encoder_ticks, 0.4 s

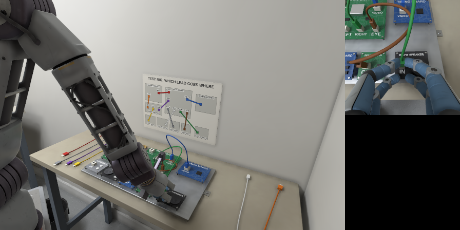R joints 36 17 138 81 31 -45, 737 -149 53, 53 24 -81, 42 -91 1, 2, tips 18 -9 146, 18 9 146, -18 13 146, -18 -13 146. Torso joints 304. Base. Camera 435 -581 531, 57 74 -35, 80 -60 3
2453,2238,3617,2967,2396,1542,2,18,-9,146,18,9,146,-18,13,146,-18,-13,146,304,0,0,2048

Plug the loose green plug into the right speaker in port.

2416,2234,3591,2793,2342,1740,0,18,25,122,18,-39,106,-18,13,146,-18,-13,146,304,0,0,2048
